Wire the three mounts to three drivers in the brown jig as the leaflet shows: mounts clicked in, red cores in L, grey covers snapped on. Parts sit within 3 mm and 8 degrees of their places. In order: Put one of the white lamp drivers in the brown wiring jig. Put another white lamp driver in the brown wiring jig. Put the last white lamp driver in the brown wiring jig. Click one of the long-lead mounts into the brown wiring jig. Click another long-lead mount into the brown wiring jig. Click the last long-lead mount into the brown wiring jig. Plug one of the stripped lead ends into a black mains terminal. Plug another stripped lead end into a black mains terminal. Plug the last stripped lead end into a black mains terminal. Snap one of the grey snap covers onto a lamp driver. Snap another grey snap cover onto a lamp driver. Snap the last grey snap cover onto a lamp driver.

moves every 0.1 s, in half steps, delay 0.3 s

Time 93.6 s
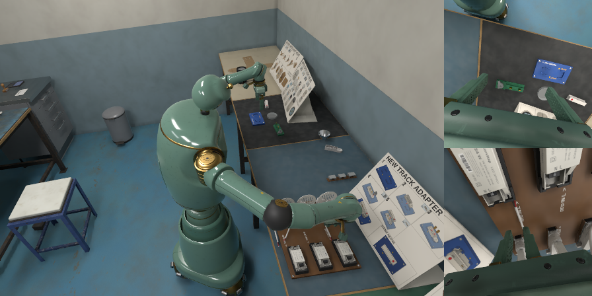C538 R596752427497594534400499493020e534675385 L542715620500600500487500599110e478688638

R492532494474488497500
R494528493479492498500
R495526497487496497500
R496524501496498499500
R499516502
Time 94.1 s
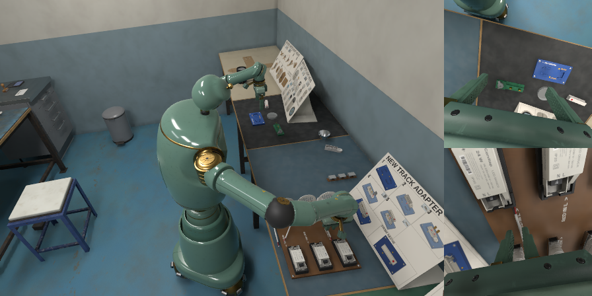C538 R595757426497598521401500487017e536675387 L542715621500600500487500599110e478688638

R501508502
R498502501
hold
hold
R500500500500500500483
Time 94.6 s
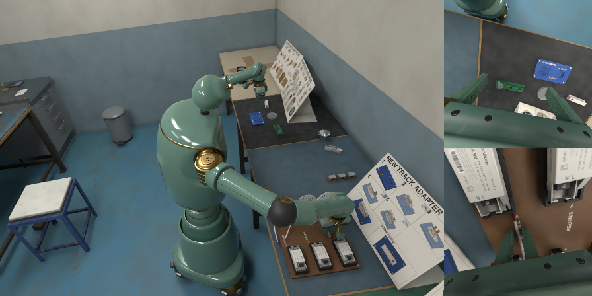C538 R595762426497599516401500485017e537676388 L542715620500600500487500599110e478688638

hold
hold
hold
hold
hold
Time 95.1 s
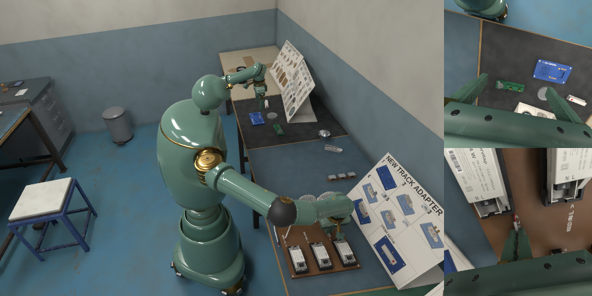C538 R595763426497599516401500485004e537676388 L542715620500600500487500599110e478688638

R504474505495500504500
R510456508490500509500
R521466507480500518500
R527488501475500523500
R524500489478500518500
R515504479487500512500
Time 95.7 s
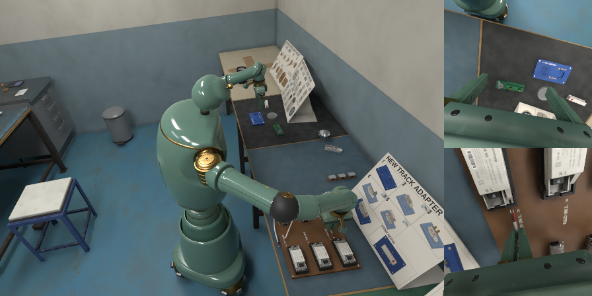C538 R596757426493599510401494485004e539674390 L542715620500600500487500599110e478688638

R507504479
R503504487
R500502494
hold
hold
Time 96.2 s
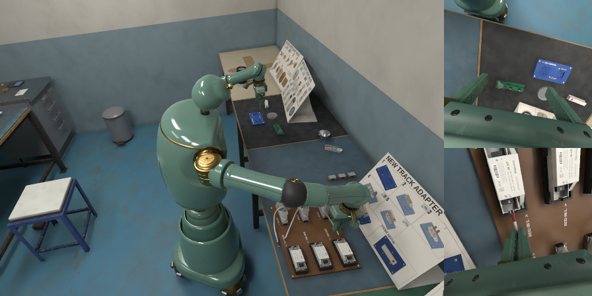C538 R601757423480598497403480487004e549674404 L542715620500600500487500599110e478688638

R500498500504502501500
R499500498508502500500
R499506498506500500500
R499510498
R500508492
R502502485499500502500
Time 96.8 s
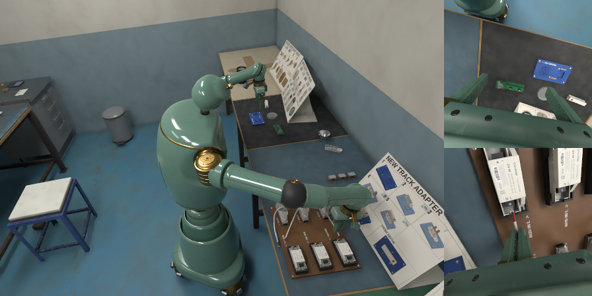C538 R601758422480598500403480487004e548675403 L542715621500600500487500599110e478688638

R501500481498498515500
R502500483496498522500
R502502483496500501500
R503502481499500473500
R502500479503500464500
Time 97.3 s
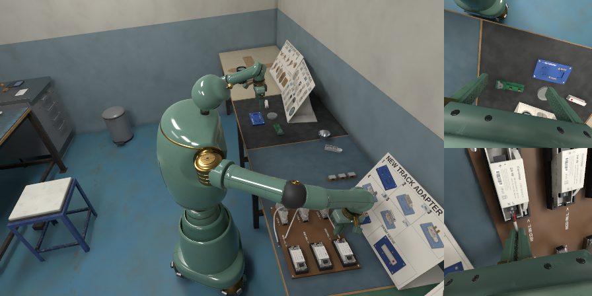C538 R601759421474597502404475486004e550677407 L541715621500600500487500599110e477688638

R503500481502502470500
R502500483498502499500
R500500485495500526500
R500502485491498534500
R500502485491498527500
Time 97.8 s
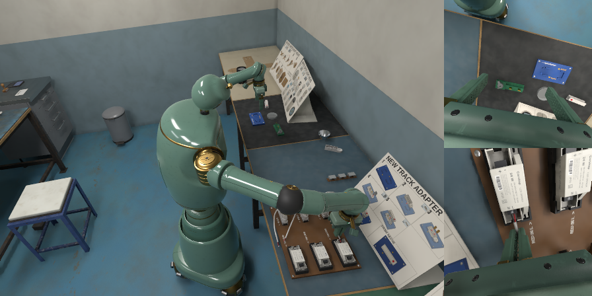C538 R602759419490599504401490486004e544675397 L541715621500600500487500599110e477688638

R502500483495498505500
R503500482500500484500
R503500481499500475500
R503500481499500480500
hold
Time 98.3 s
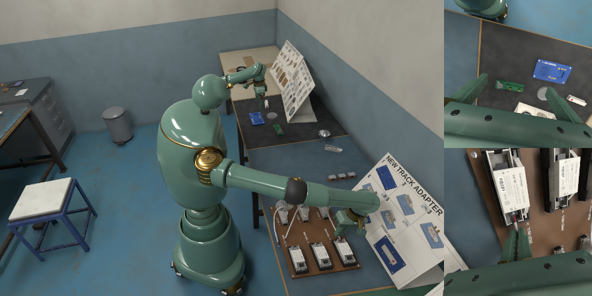C538 R602759419470595501406470486004e551679410 L542715621500600500487500599110e478688638

R502502485495500504500
R499502498
R497502513494500500500
R497500513
hold
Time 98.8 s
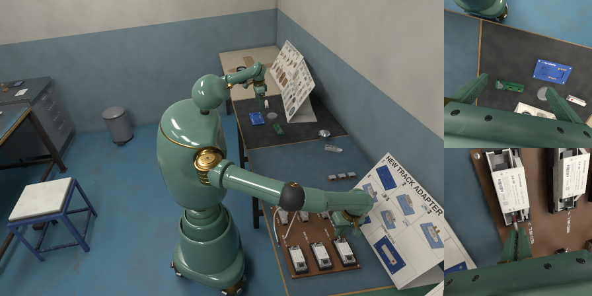C538 R602759419480598503403481486004e548676402 L541715621500600500487500599110e478688638

hold
hold
R498498507502500501514
hold
R499498504
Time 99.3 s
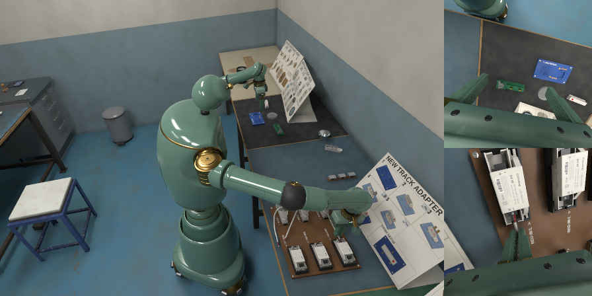C538 R601759420480598500403481487004e548676403 L542715620500600500487500599110e478688637

hold
R498494499
R485472498
R465454499501504498500
R423464500513524494503
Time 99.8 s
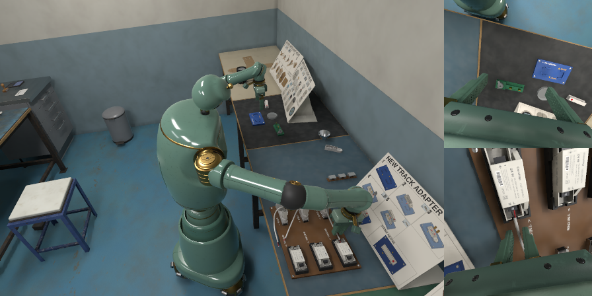C538 R602759421480598501403480487018e548676404 L542715621500600500487500599110e477688638

R387484502528544490500
R372494504535558482500
R377496505535562478500
R386498506531558477500
R400498505525550479500
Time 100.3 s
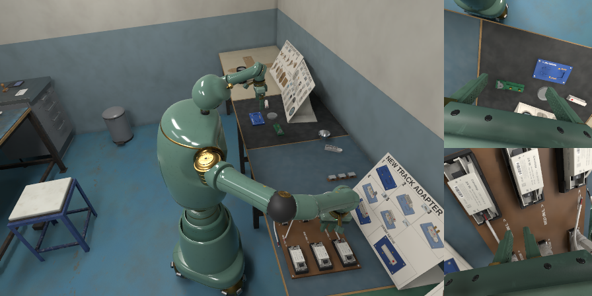C538 R586752421486598513401486502021e533671384 L542715621500600500487500599110e478688638

R420498503521538484500
R438498500514524490500
R459500501507512494500
R477500500503506497500
R489500499
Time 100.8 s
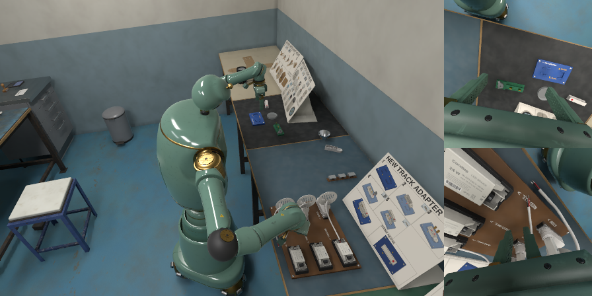C538 R557751422519591537412499548021e489679364 L541715620500600500487500599110e478688638

hold
hold
hold
R503522510498498501496
R507542519496496499500
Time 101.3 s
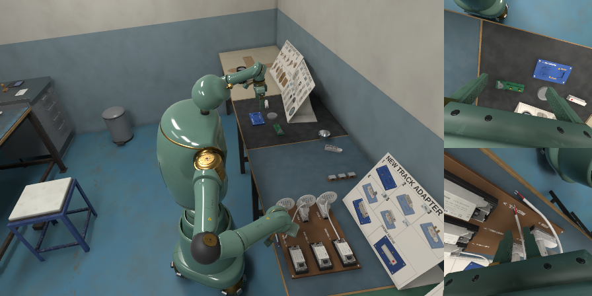C538 R551751422525589538416500554021e480680363 L542715620500600500487500599110e478688638

R507538517
R505522509
R501508504
hold
hold
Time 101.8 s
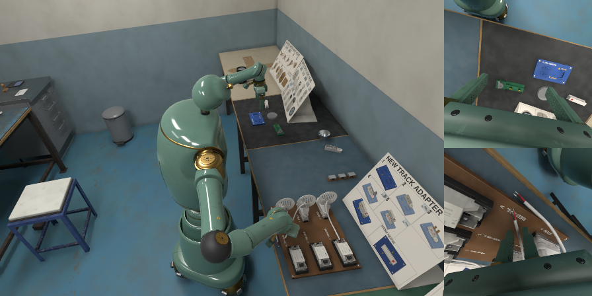C538 R552758425524590537415501552017e487680363 L542715620500600500487500599110e478688638

R500500500500500500483
hold
hold
hold
hold
hold
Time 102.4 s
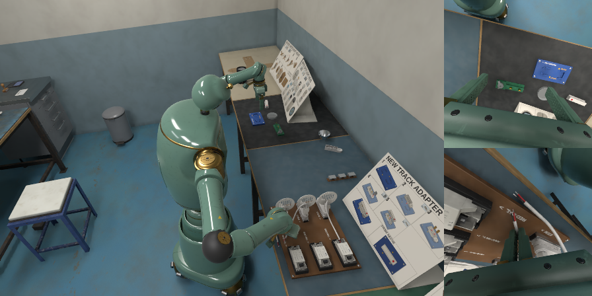C538 R553759425524590537415501552004e488679363 L542715620500600500487500599110e478688638

R516480498491488505500
R536464494481472507500
R559474494470456512500
R578490495461444515500
R581502499461442515500e642470557
R572508499464448512500
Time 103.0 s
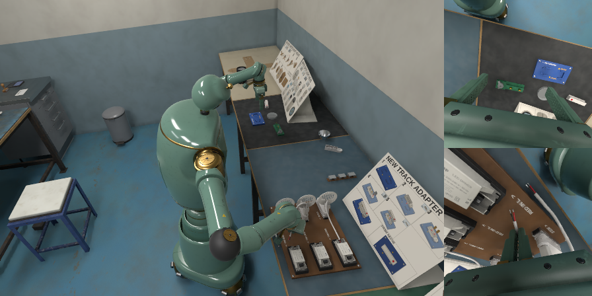C538 R558755424516594531408502539004e494679364 L542715620500600500487500599110e478688638

R558510492470458510500
R542510486479470506500
R524508481488484503500
R508504483496494501500
R501502489
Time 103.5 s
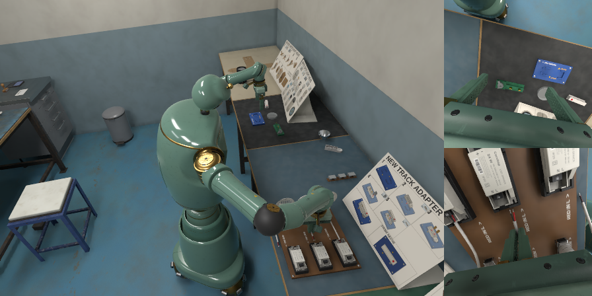C538 R577756423494600503400495492004e527673379 L542715621500600500487500599110e478688638

R499500496
hold
hold
R499500498504502499500
R499502498510502499500
R498506499508502500500
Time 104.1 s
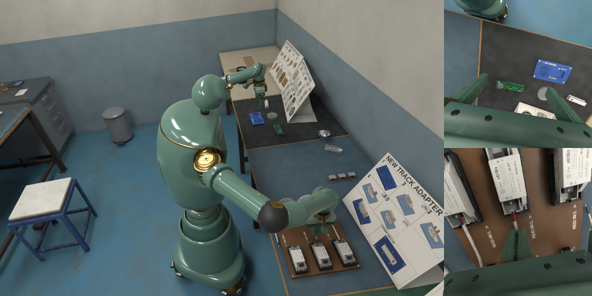C538 R579757420494600499401494488004e530672381 L542715620500600500487500599110e478688638

R497510497
R500506492
R500502485501500502500
R500500485499500511500
R500500484496500516500
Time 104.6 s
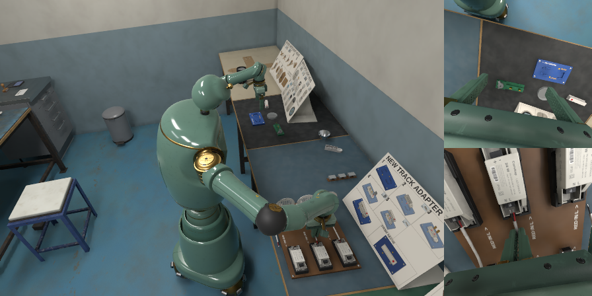C538 R579759420494600504401494489004e528674380 L542715620500600500487500599110e478688638

R502502485498500501500
R502502485500500484500
R502500485500500477500
R502500485499502482500
R501502487498502499500
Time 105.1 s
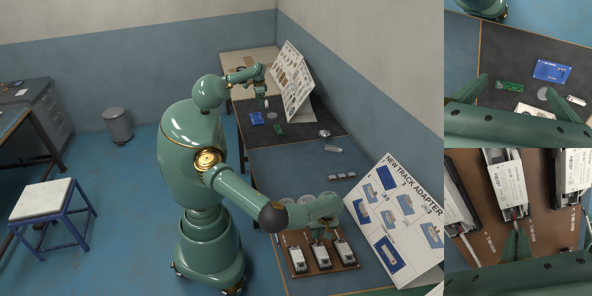C538 R579759418489599505401489489004e529674381 L542715621500600500487500599110e477688638

R499502490496500516500
R499502490496500522500
R501500489496500516500
R501502487498500499500
R502502485497500482500
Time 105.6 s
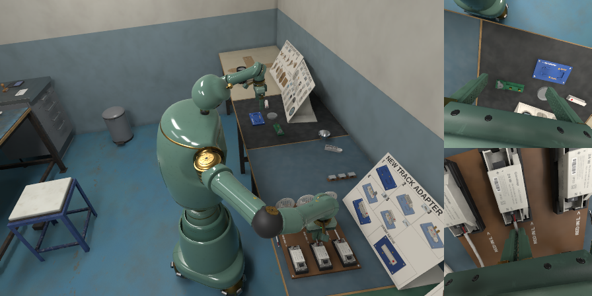C538 R579759417494600505401495488004e526674378 L542715621500600500487500599110e478688638

hold
R501500489498502499500
R500502500497502503500
R498502509
R497500511496500499500
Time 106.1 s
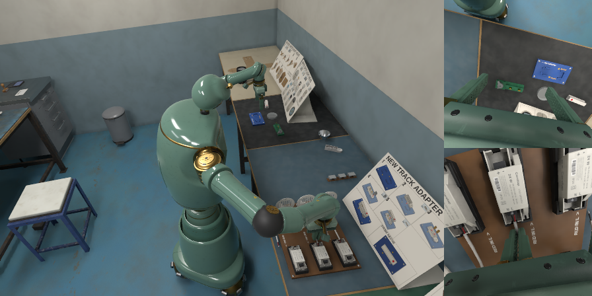C538 R579759417495600505401496488004e526674378 L541715621500600500487500599110e477688638

hold
hold
hold
R499498504502500501514
hold
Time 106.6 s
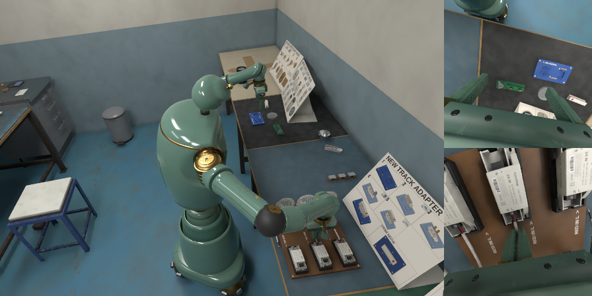C538 R579759417494600502401495489004e528674379 L542715620500600500487500599110e478688637

hold
hold
R498496499
R487476499
R473458499503500497500
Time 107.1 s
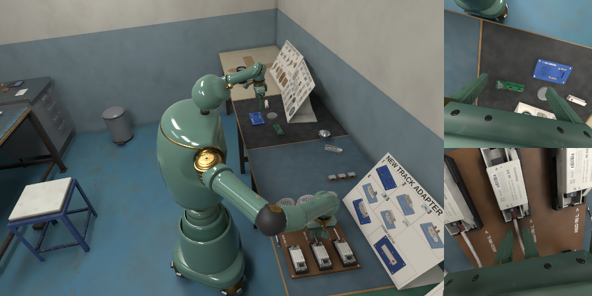C538 R579759418494600503401494489018e528674379 L542715621500600500487500599110e477688638

R435468499513502486503
R403490502526504474500
R391502505537504467500
R394506506540506464500e306538460
R407504507536506465500e313538485
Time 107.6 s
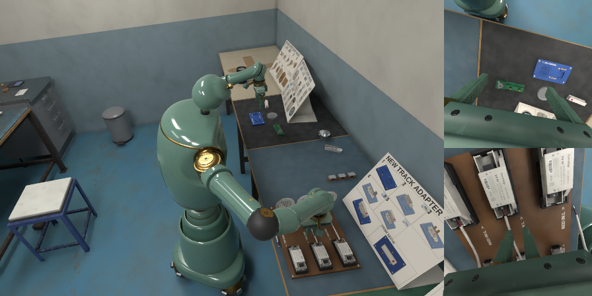C538 R572753418498600507401499490021e518674373 L542715621500600500487500599110e478688638

R419502508529504471500e336534508
R435502505519502480500e376518517
R451502503513502486500
R469504500509502494500
R484502500
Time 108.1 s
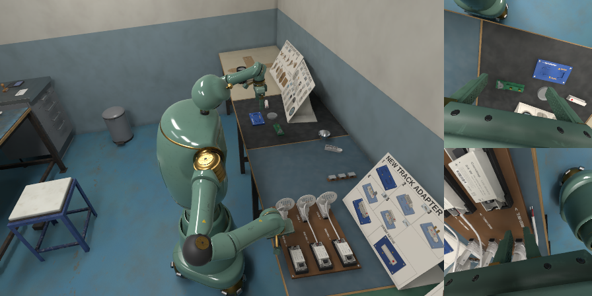C538 R545754419530588537405532499021e470683364 L541715620500600500487500599110e478688638

R494500500502500499500
R498500499
hold
hold
R509520510498500501496
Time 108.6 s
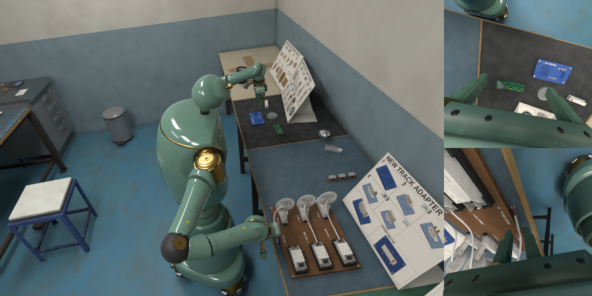C538 R537754420536583542408539503021e456684367 L542715620500600500487500599110e478688638

R518538520e562494483
R517532518e560488486
R507520511e537492492
R501508504500500500500
hold
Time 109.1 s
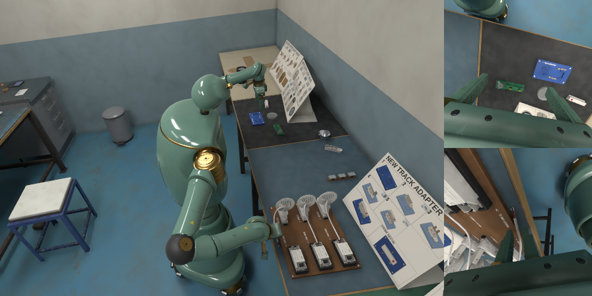C538 R539759422536583542408539503017e463684365 L541715620500600500487500599110e477688638

hold
R501498502500500500483
hold
R500500500
hold
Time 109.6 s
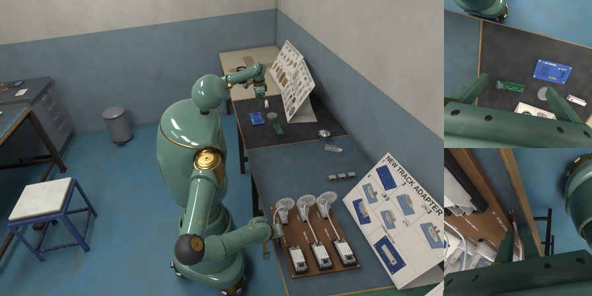C538 R540762423536583542408538503017e467683364 L542715620500600500487500599110e478688637

hold
hold
R508480498494498510500
R515462496486494525500e554478492 Le500502500
R524468496474492542500
R532480495465490555500
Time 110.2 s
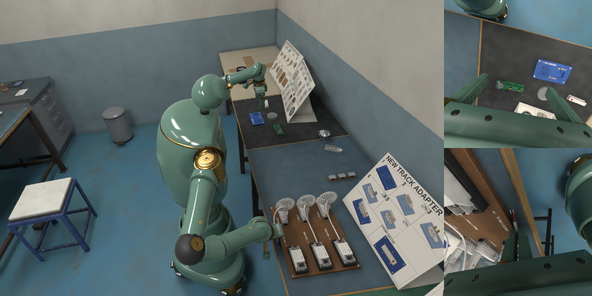C538 R541761423535584542407537503004e468683364 L542715620500600500487500599110e478688637

R536490496463488560500
R534498497462488558500
R531502498465490553500
R528504496469492546500
R522506490477494535500
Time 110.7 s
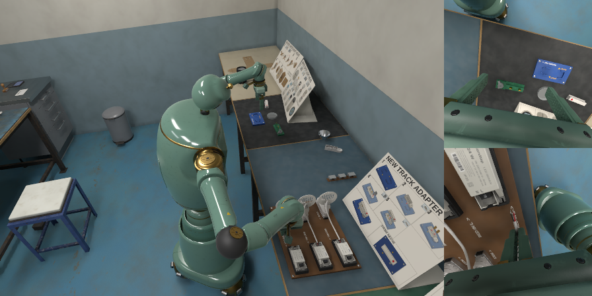C538 R549755422490598517401492489004e498678365 L542715620500600500487500599110e478688637

R516506483484496525500
R510506483491498513500
R505504486
hold
hold
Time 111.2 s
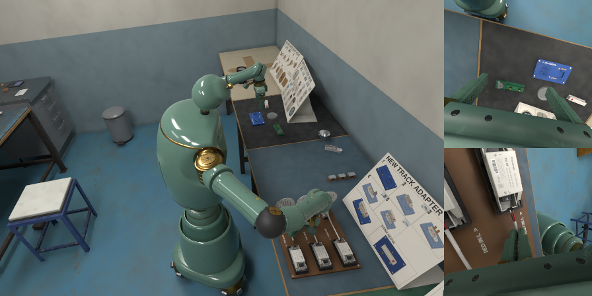C538 R555757419456590495411456489004e528677379 L542715620500600500487500599110e478688637

hold
R498500499506498500500
R495500497512498499500
R497504497508498500500
R499510496
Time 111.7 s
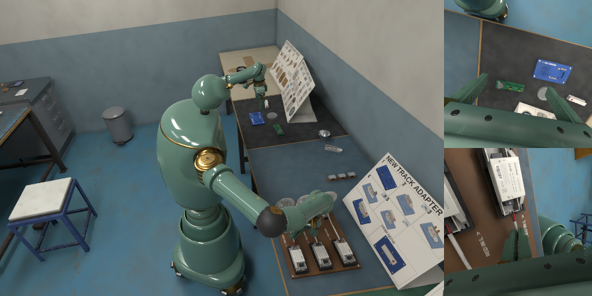C538 R555757418456590494411456489004e528677380 L542715621500600500487500599110e478688637

R500508494500500500500
R501502487500500500500
R502498485498500509500e513492509
R501498487498500515500
R501500489499500502500
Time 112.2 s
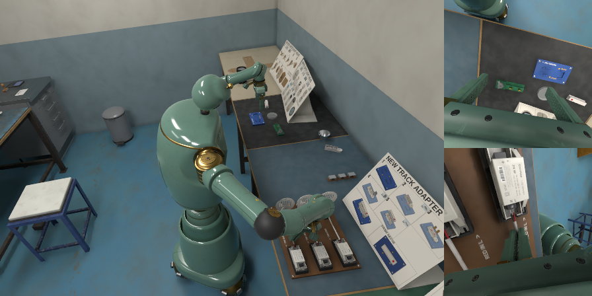C538 R555759416456590498411456486004e527678379 L542715621500600500487500599110e478688637

R501502487500500484500
R501502487500500477500
R501502487499502482500
R501502487498500499500
R500502485496500516500
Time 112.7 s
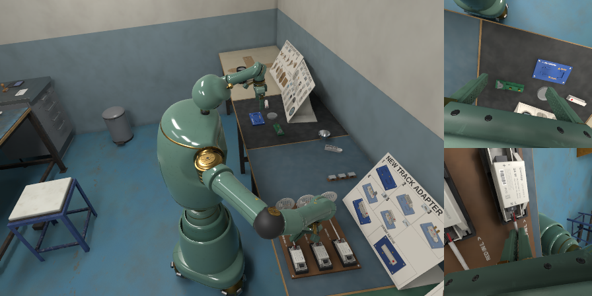C538 R555759415457590500411458485004e527677378 L541715621500600500487500599110e478688638

R500502485493500521500
R500502485494498516500
R500504485498498499500
R500504485499500482500
hold
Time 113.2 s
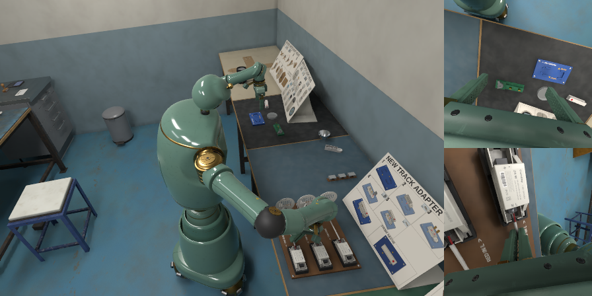C538 R555758415452588499413452486004e527677379 L542715621500600500487500599110e478688638

R500500494498500499500
R499502504497500503500
R497502513496500501500
R497498513
hold
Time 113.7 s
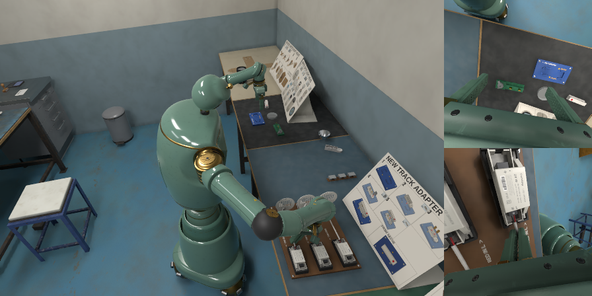C538 R555759414457590499411457486004e525677377 L542715621500600500487500599110e478688637

hold
R498498507
hold
R498498501
R500498494503500503500
R500498492501500512500
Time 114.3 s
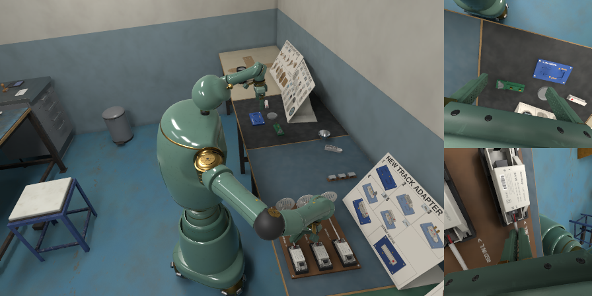C538 R555759415457590497411457486004e527677378 L542715620500600500487500599110e478688637

R500500492498500517500
R500500492499500502500
R500500492501500481500
R501500489503500472500
R501500489502502479500
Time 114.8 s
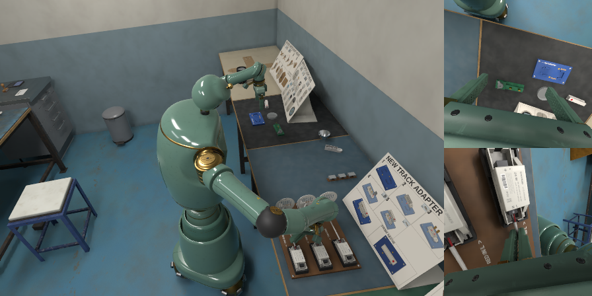C538 R555759414450586498415450486004e529677380 L541715621500600500487500599110e477688638

R502502491498502499500
R499502490495500518500
R499502490495498526500
R501502489495498520500
R501502487497498497500
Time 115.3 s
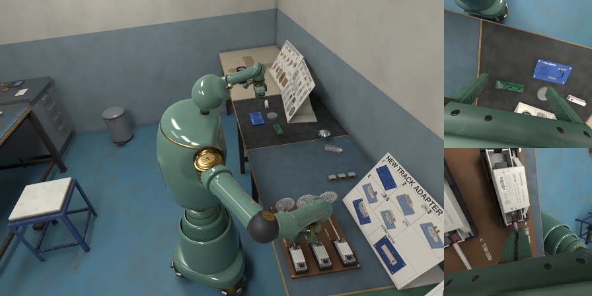C538 R555759414461592500409462486004e523677376 L541715621500600500487500599110e478688638

R501502487500500477500
hold
R501502489498500499500
R500504500
R498504509
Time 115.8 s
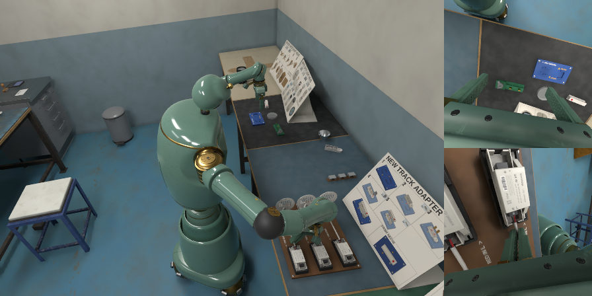C538 R555759414456590499411456485004e525677377 L542715621500600500487500599110e478688638

R496500509
R497498505498500501500
hold
hold
R499498504502500499514
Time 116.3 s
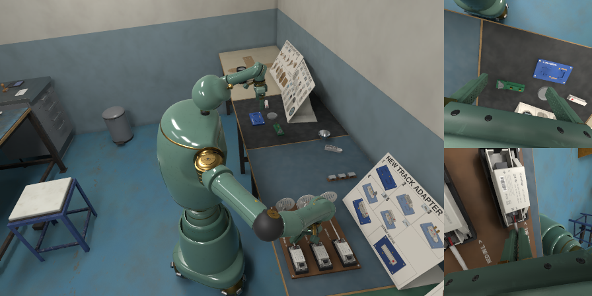C538 R555759414457590498411457486004e526678378 L542715620500600500487500599110e478688637

hold
R499498504500500500500
hold
R501494498
R514468498e502480501
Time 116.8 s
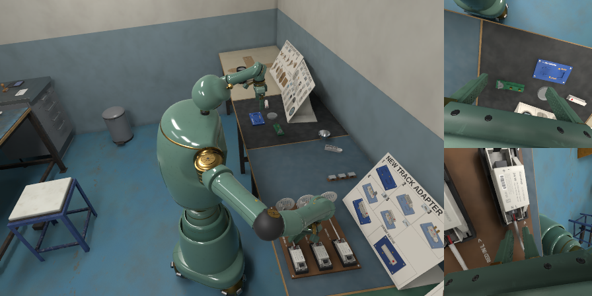C538 R555759415456590498411457486018e526678378 L542715620500600500487500599110e478688638

R531438500501500496500
R551412498501500479500
R562400493502502460500
R562404491502504454500
R556414493502502456500
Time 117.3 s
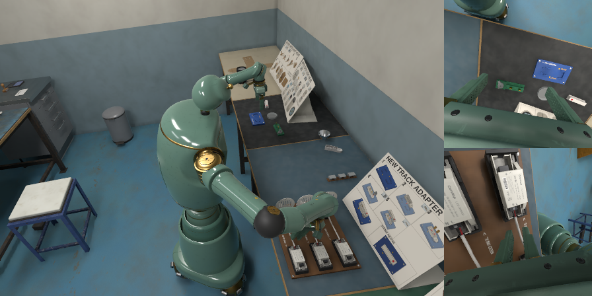C538 R559752415458591498410458486018e527674378 L542715620500600500487500599110e478688638

R546430496501502466500
R532448495500502477500
R520466497499500488500
R510480499500500494500
R504492499
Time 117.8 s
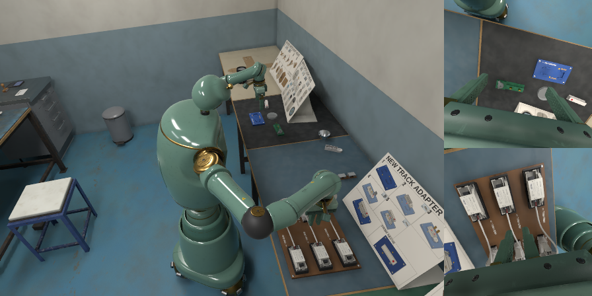C538 R575728413494600500401494488018e518668373 L542715620500600500487500599110e478688638

R500498500500500500500
hold
hold
hold
B503505506
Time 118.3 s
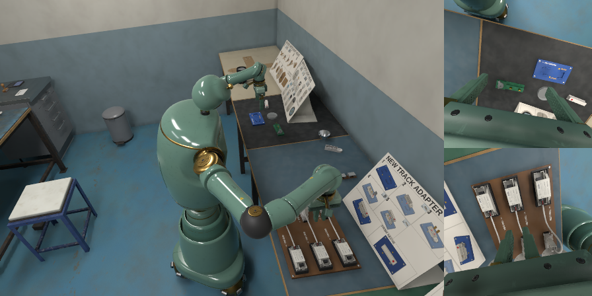C538 R578723413500600500401500488018e517667373 L542715620500600500487500599110e478688638

B508513516
B513521526
R501498506 B517528534
B520534540
B521536542
B520536542
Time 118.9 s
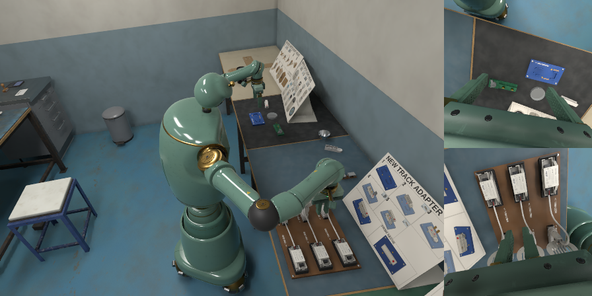C538 R584723424500600501401500483018e526667382 L538715630500600500482500598110e474688644

B519533540
B517528533
B512521524
B507512514
hold
